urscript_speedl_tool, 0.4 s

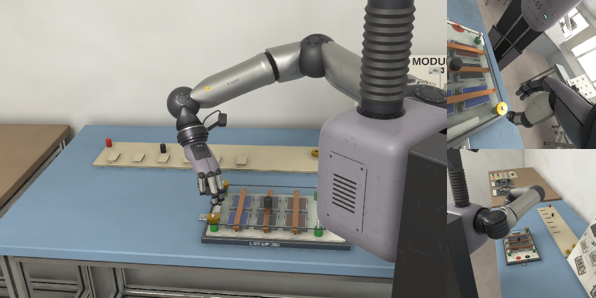R -53 589 957, 1 100 -3, 37 -3 -93, 34, tips 12 16 104, 20 62 105, 5 62 105, -8 34 55. Base. Camera 694, -2 45 89, 100 5 0

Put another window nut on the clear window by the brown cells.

speedl(in_tool([-0.004, -0.004, 0.002, 0.00, 0.00, 0.00]), a=5)
rq_move(147)
set_thumb([0.000, 0.000, 0.000])
set_index([0.000, 0.000, 0.000])
set_middle([0.000, 0.000, 0.000])
set_ring([0.000, 0.000, 0.000])
set_base([-0.030, -0.009, 0.000])
